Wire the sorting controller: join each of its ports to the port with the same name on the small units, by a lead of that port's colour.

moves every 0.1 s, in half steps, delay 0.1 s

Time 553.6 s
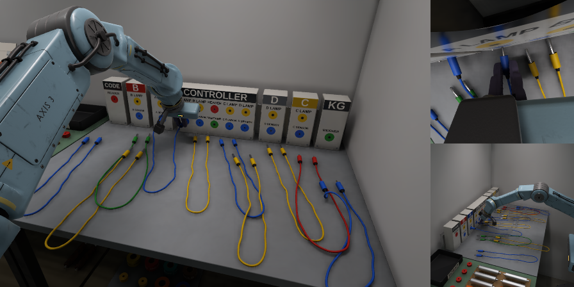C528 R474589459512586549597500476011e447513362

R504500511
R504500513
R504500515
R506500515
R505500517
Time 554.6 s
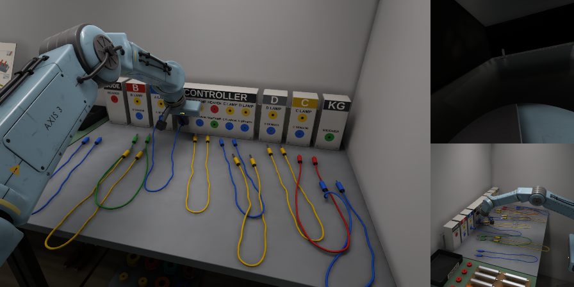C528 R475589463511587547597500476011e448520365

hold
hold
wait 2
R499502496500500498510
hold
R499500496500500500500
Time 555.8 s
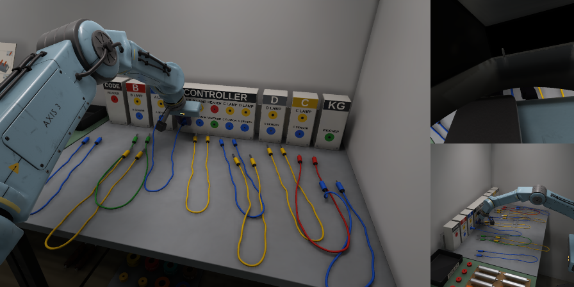C528 R475589463512587549597500476021e448518364

R499472482
R506470473500498500500
R516478466500496500500
R527488460500492500500
R538496451500486500500
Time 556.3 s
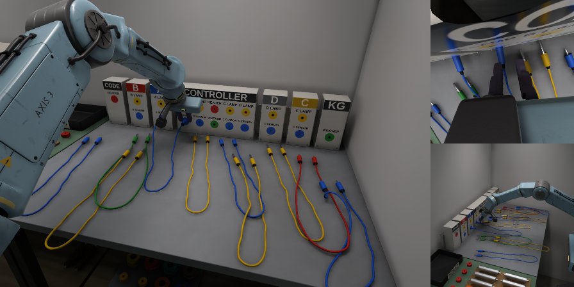C528 R476584457511587549597500477021e449509360

R555500438500484500500
R562500427500482502500
R563500421500480502500
R565502423500480500500
R565502423500480500500
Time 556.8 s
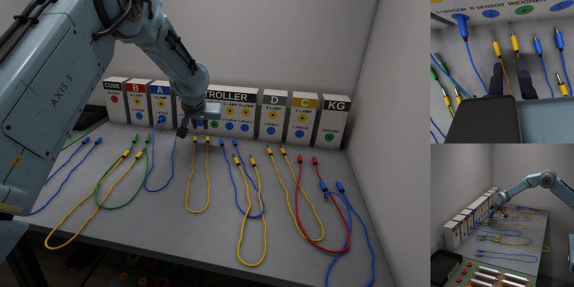C528 R491583440503586550600501492021e467496349

R565500421500480500500
R567500422500482500500
R565500421500482502500
R560502427500482502500
R555500434500484500500
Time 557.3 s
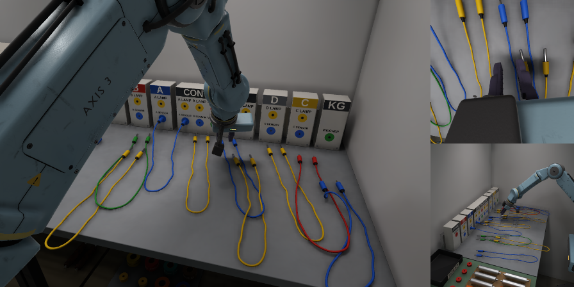C528 R509583419495586551599500510021e490489333

R542500450500488500500
R527500468500492502500
R513502484
R503500496500498500500
hold
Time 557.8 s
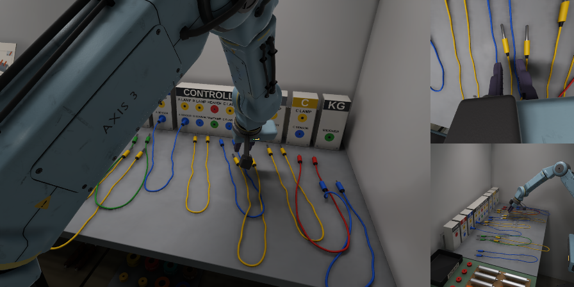C528 R519583407489586550598500520021e501489323

hold
R499516508
R495532517
R494548527500498500500
R491552529
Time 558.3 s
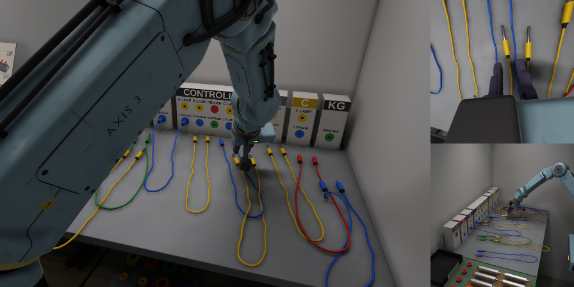C528 R519587409489586550598500521021e502491325

R492546525
R495536519
R498522514
R496516510
hold
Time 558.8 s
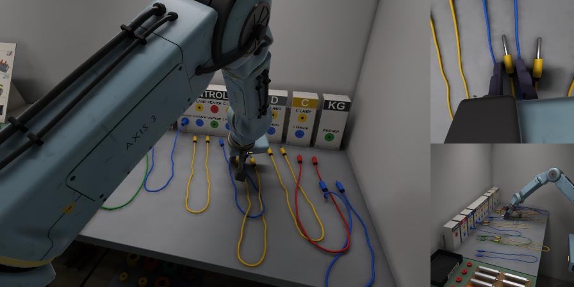C528 R517598416489586550598500522021e504500332

R498506502
hold
hold
hold
R498504502500498502479
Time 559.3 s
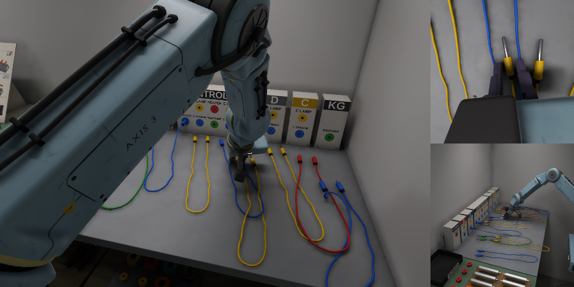C528 R517598416490586550598499521021e504500332

hold
hold
R498506500
hold
hold
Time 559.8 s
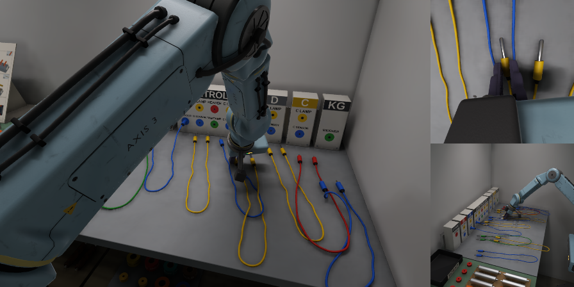C528 R517598416489586550598499522011e504501332

hold
hold
R499488492
R496470485500502500500
R487454492500504500500e471460491
R472450508500508500500
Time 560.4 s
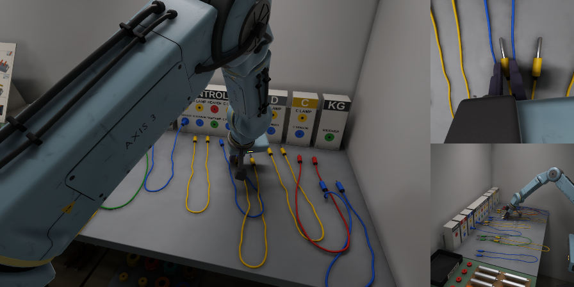C528 R517595415489586550598500522011e504498330

R453454527500510500500
R439460537500512500500
R432464544500514500500
R432464546500516500500
R430464547500516500500
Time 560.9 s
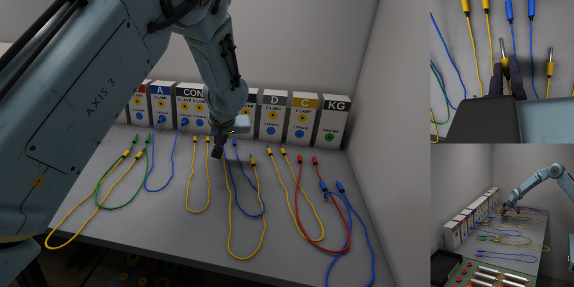C528 R504583421494586551599500512011e488489335

R430470545498514498500
R428474547498514498500
R425478549500516500500
R427484549500516500500
R427490551500516500500
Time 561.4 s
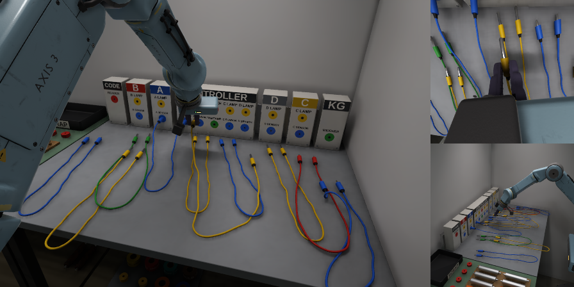C528 R484575434501586551600500497011e464487343

R425496551500516500500
R425500551500516500500
R427502551500514500500
R427502551500514500500
R440502547500512500500
